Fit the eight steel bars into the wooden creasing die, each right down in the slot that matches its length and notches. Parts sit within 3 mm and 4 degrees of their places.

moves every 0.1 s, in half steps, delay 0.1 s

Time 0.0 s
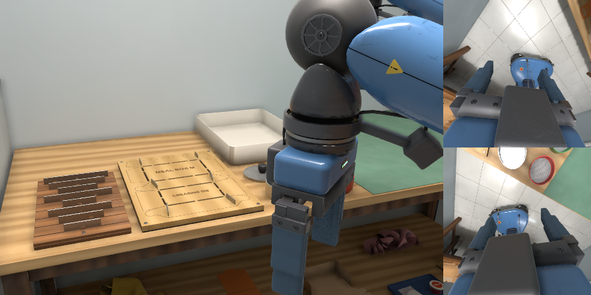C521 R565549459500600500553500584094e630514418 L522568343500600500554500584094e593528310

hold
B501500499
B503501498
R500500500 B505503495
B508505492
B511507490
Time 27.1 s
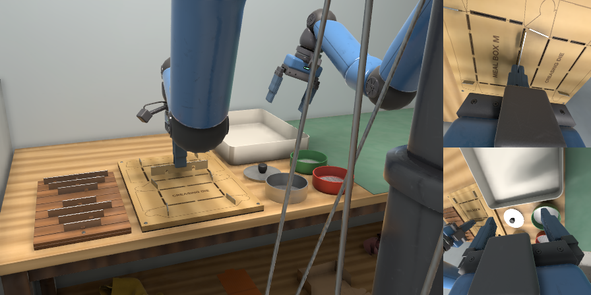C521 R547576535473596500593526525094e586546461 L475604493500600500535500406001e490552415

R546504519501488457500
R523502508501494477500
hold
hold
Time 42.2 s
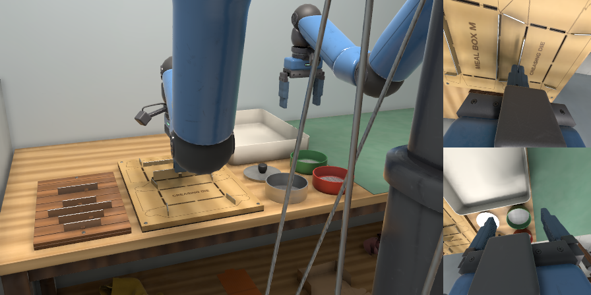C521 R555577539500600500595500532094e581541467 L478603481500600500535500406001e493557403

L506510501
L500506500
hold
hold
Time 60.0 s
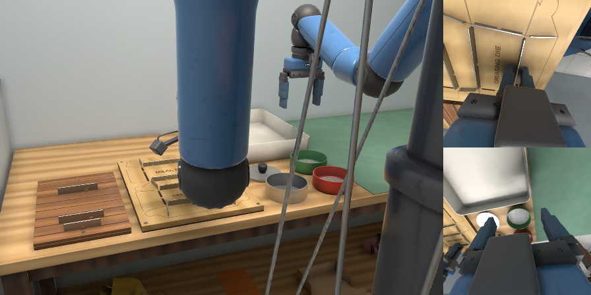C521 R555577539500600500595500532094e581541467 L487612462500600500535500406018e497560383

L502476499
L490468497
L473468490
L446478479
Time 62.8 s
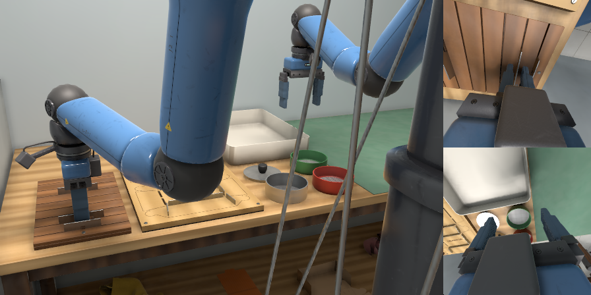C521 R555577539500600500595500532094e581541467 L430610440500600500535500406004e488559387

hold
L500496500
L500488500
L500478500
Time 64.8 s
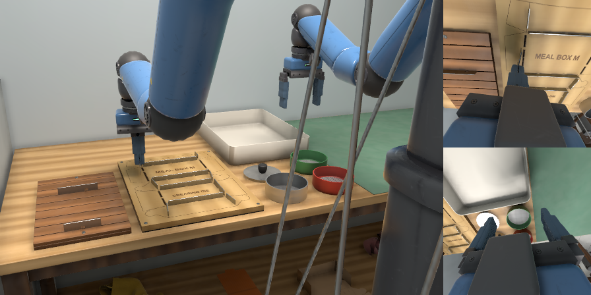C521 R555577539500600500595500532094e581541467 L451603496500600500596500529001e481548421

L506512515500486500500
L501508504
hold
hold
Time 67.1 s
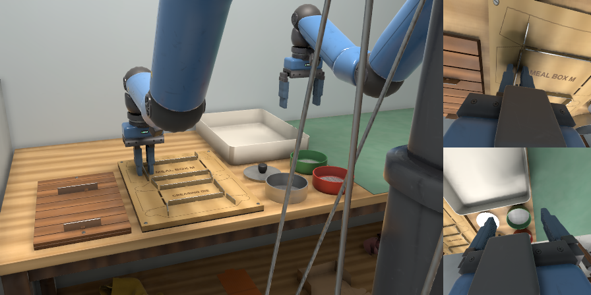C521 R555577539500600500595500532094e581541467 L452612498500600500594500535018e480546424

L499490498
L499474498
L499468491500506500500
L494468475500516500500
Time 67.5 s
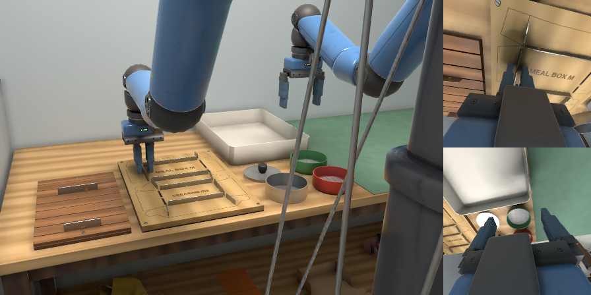C521 R555577539500600500595500532094e581541467 L452609498500600500594500535018e480546424

L486478449500534500500
L477490423500552500500
L469498402500566500500
L467500391500574500500
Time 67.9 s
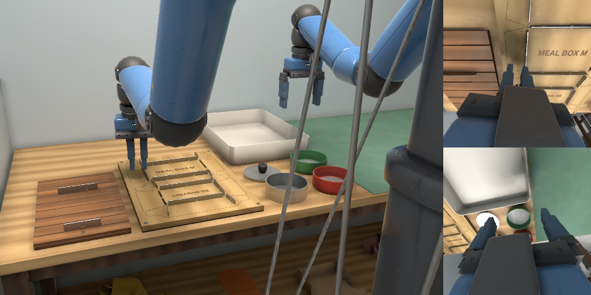C521 R555577539500600500595500532094e581541467 L448604485500600500600500504018e482553410

L467502388500576500500
L466502387498578501500
L466500387498578501500
L466500387498578501500
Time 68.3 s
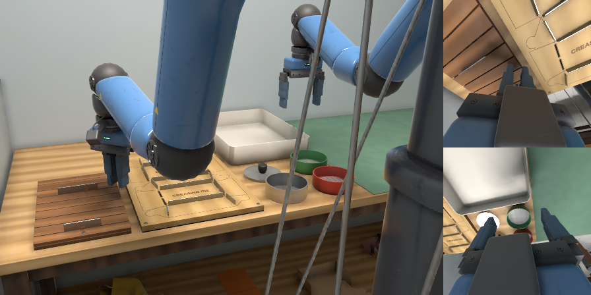C521 R555577539500600500595500532094e581541467 L441605460500600501586500449018e487558393

L468500390498576501500
L470500399498570501500
L475502420498556501500
L483504446498538501500
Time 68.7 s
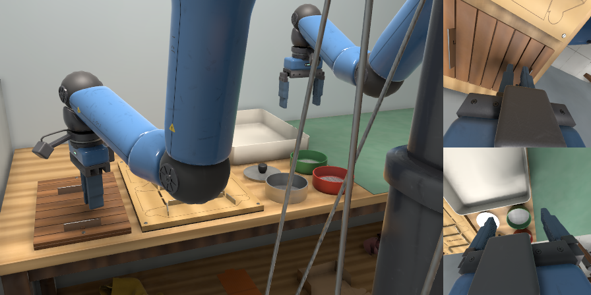C521 R555577539500600500595500532094e581541467 L435604440500600501552501414018e491560385

L489506471498522501500
L495506489
L499504498
L500502500
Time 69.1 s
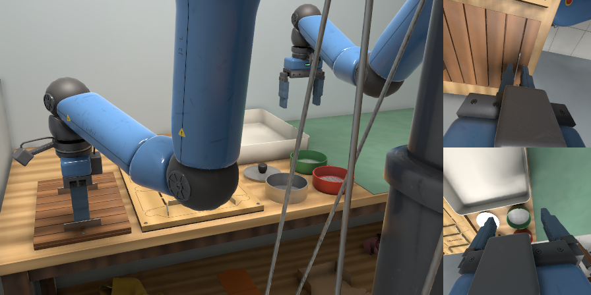C521 R555577539500600500595500532094e581541467 L432605432500600500534500406018e494560382

hold
hold
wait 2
L498500501
hold
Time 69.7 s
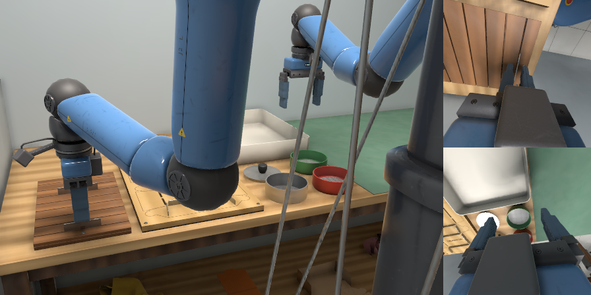C521 R555577539500600500595500532094e581541467 L432606432499600500535500406018e494560382

hold
hold
L500510500
L502518499
L502520499
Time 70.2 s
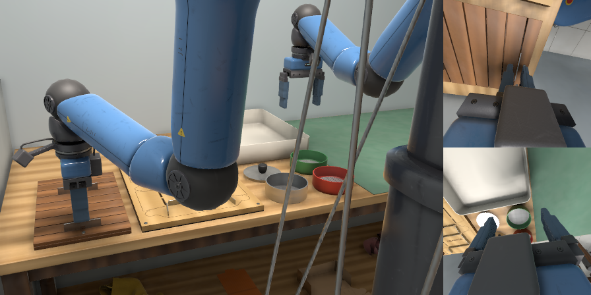C521 R555577539500600500595500532094e581541467 L432607432500600500535500406018e494560382

L500514500500500500482
L500506500
L500502500
hold
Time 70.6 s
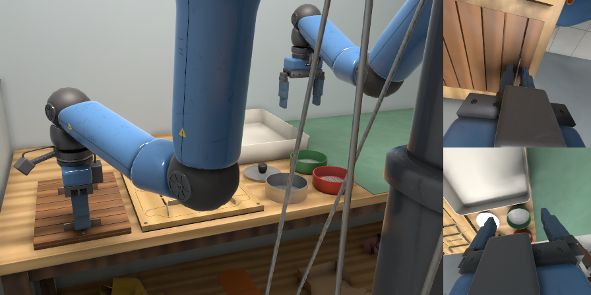C521 R555577539500600500595500532094e581541467 L432610432500600500535500406007e494560382

hold
hold
L500498500
L500488500
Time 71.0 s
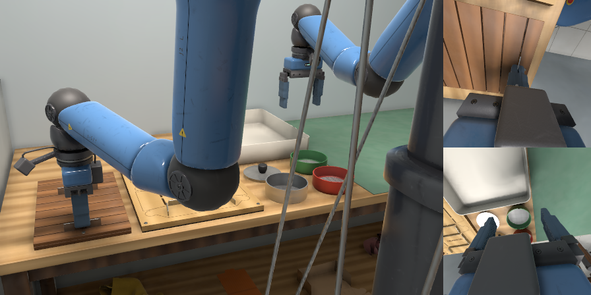C521 R555577539500600500595500532094e581541467 L432610432500600500535500406001e494560382

L500478500
L500470500
L501466502500498500500
L510474507500488500500
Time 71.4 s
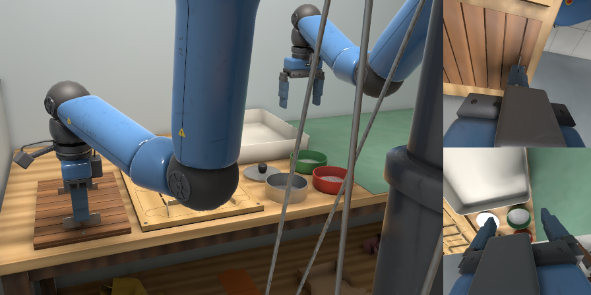C521 R555577539500600500595500532094e581541467 L432606432499600500535500406001e493560382

L519484516500476500500
L532492531502458499500
L546496544502440499500
L556500551499430498500
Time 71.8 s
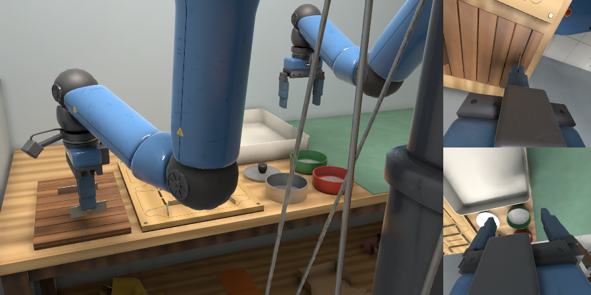C521 R555577539500600500595500532094e581541467 L436602436500600500552500414001e493560382

L559500556499424498500
L558500557500422500500
L559500556502422499500
L559500556502422499500
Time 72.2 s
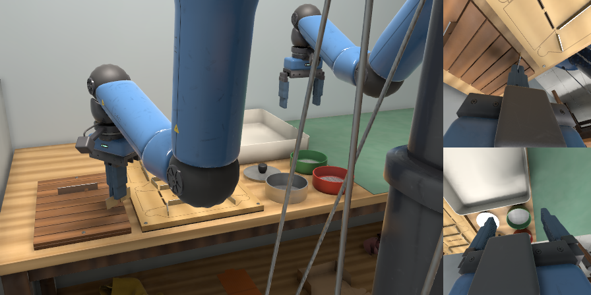C521 R555577539500600500595500532094e581541467 L450602450499600499592500461001e494560385

L557500555500422500500
L554498552500428500500
L548500547502436499500
L534506534502452499500
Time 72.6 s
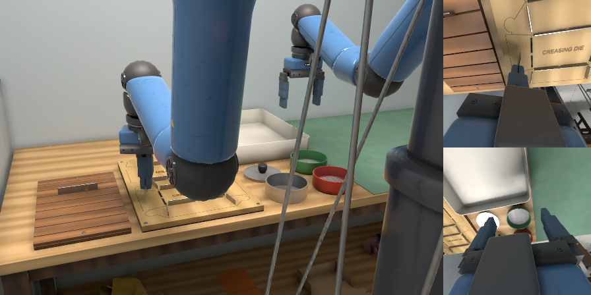C521 R555577539500600500595500532094e581541467 L463602461499600499599501515001e493559390

L521512519502470499500
L510512507502486499500
L504508502
L500504500
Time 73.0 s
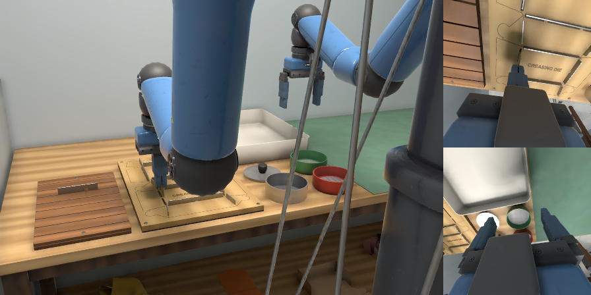C521 R555577539500600500595500532094e581541467 L467604465500600500594500535001e493559391

hold
L500500500
hold
L500502500
L502508499
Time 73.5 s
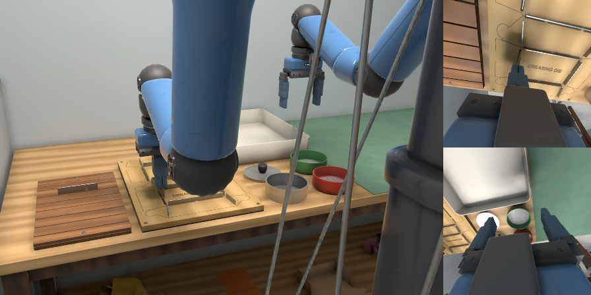C521 R555577539500600500595500532094e581541467 L467605465500600500594500534001e493559391

L502516499500498500500
L502516499
L500514500
L500512500
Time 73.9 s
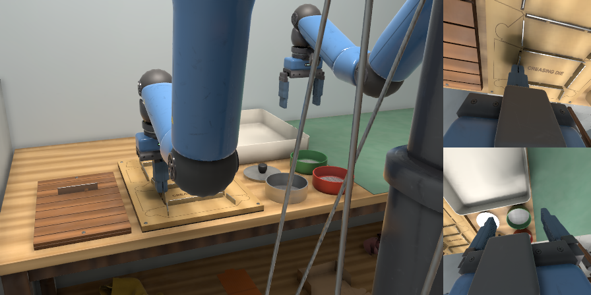C521 R555577539500600500595500532094e581541467 L467608465500600500594500535001e493559391

L500512500
L500514500
L500514500
hold
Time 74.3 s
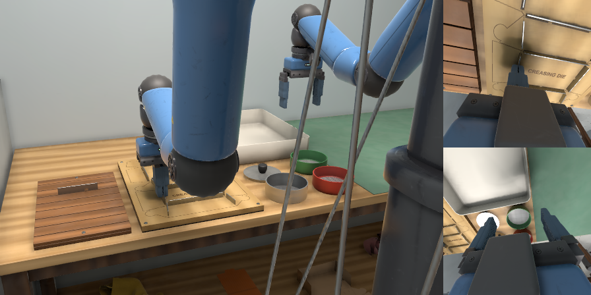C521 R555577539500600500595500532094e581541467 L467611466500600500594500535001e493559390

hold
L500502500500500500517
hold
hold
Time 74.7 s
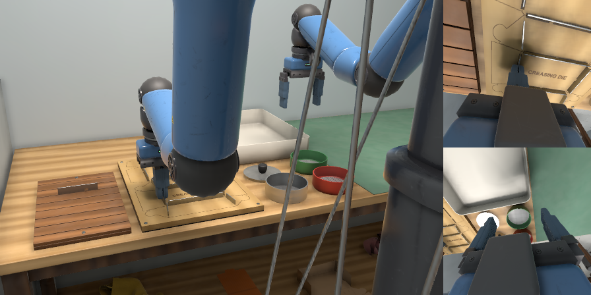C521 R555577539500600500595500532094e581541467 L467611466500600500594500535001e493559390

hold
hold
hold
L502496499
L502484499
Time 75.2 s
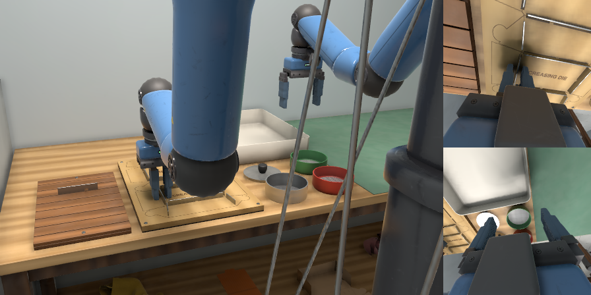C521 R555577539500600500595500532094e581541467 L467612466500600500594500535018e493559390

L497472500
L487468502500490500500
L473472504500476500500
L453482506500456500500
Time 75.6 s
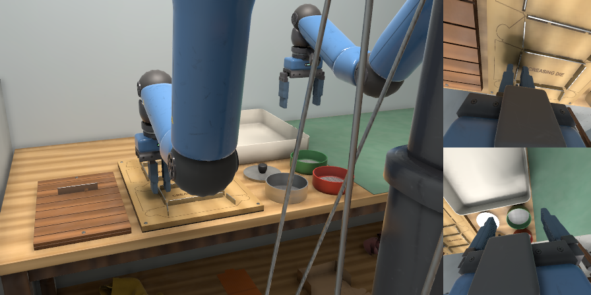C521 R555577539500600500595500532094e581541467 L465606466500600500592500540018e492559392

L433494509500440500500
L421500510499430498500
L418500512500424500500
L415500512498422501500
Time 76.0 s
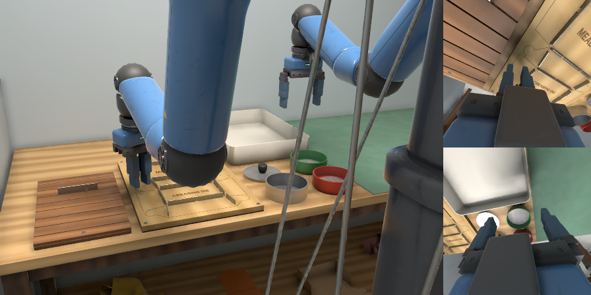C521 R555577539500600500595500532094e581541467 L450605468501600500563499577018e486557399

L417498510498424501500
L417498510501424502500
L418498512501424502500
L422498511500428500500
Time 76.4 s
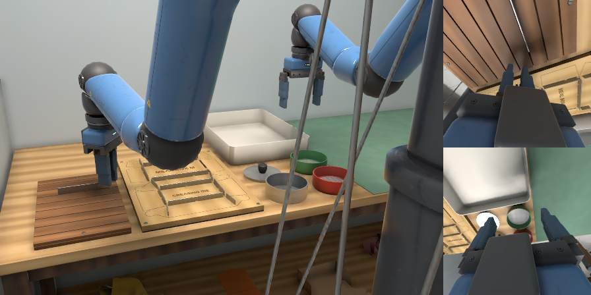C521 R555577539500600500595500532094e581541467 L432605470500600500510500600018e477553407

L431498510500436500500
L450502506501454502500
L471502504501472502500
L486504500
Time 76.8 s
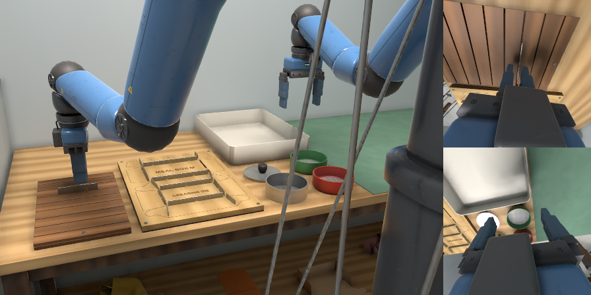C521 R555577539500600500595500532094e581541467 L418605472501600500469500595018e470549411

L496504501500496500500
hold
hold
L502500499
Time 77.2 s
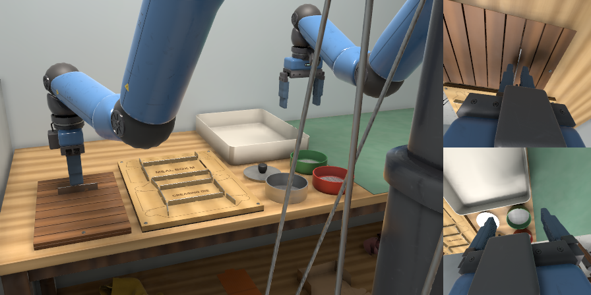C521 R555577539500600500595500532094e581541467 L417606472501600500465500594018e469549412

hold
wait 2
L500510500
L501520502
L501520502
